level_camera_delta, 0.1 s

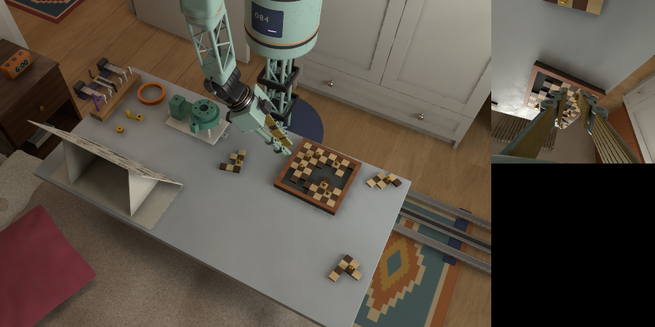R 111 1256 927, 56 82 -10, 17 0 99, 27. Camera 1350, -1 83 56, 100 1 0

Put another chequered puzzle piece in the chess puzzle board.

R443501497500503500500
